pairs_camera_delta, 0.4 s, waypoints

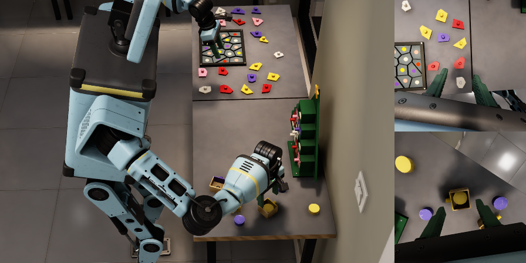R 238 220 1903, 9 72 69, -72 53 -45, 63. L 87 -318 2234, 35 69 63, -25 72 -65, 51. Base. Camera 1639, -3 -67 -74

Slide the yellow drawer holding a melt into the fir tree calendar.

R: position x=+3 y=+30 z=+31 rotation rx=+4.1 ry=-0.2 rz=+5.0 | L: position x=+0 y=+0 z=+0
